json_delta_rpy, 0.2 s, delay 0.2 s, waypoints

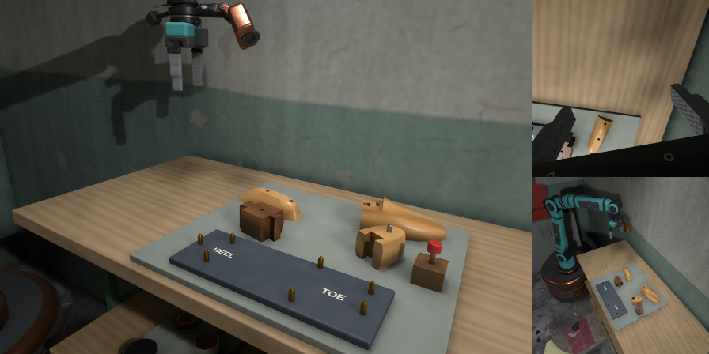R 668 187 1080, 0 0 -100, 0 100 0, 110. Base. Camera 982 -607 1156, -15 93 -33, 98 17 3

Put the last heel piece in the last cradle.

{"arm": {"position": {"x": 0.9, "y": 0.0, "z": -0.8}, "rotation": {"roll": 0.1, "pitch": 0.0, "yaw": 0.0}}, "base": {"forward": 46.2, "left": -112.1, "turn_left": 7.7}}
